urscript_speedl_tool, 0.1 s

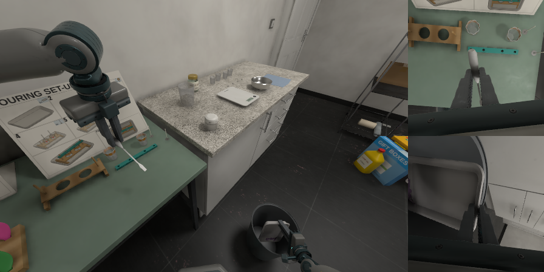R 445 949 305, -1 53 85, 0 -85 53, 9. L -275 310 334, -18 98 12, 53 0 85, 15. Base. Head -6 41. Camera 1336, 0 66 75, 100 0 0

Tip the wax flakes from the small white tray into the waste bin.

speedl(in_tool([0.006, -0.065, -0.089, -0.64, 0.00, 0.00]), a=5) # right
rq_move(255) # right
speedl(in_tool([0.000, 0.000, 0.000, 0.00, 0.00, 0.00]), a=5) # left
rq_move(255) # left
set_base([0.000, 0.000, 0.00])
set_head([0.00, 0.00])
